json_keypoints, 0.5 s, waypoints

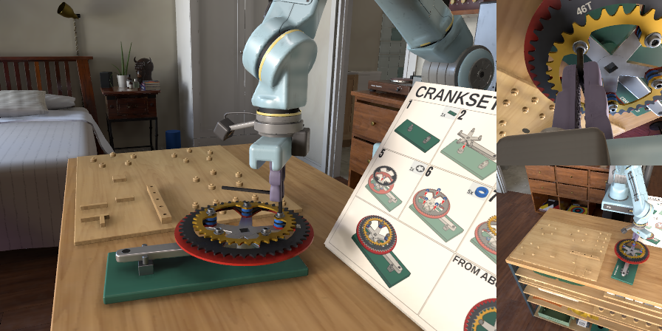R 572 185 942, -1 1 -100, 61 79 1, 4. Base. Camera 822 714 1156, -34 -89 -29, -93 35 1
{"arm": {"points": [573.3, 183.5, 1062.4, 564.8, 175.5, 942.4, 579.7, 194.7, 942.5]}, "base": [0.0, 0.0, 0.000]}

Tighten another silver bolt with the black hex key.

{"arm": {"points": [565.0, 183.0, 1062.3, 556.2, 185.3, 942.2, 576.2, 183.5, 942.4]}}
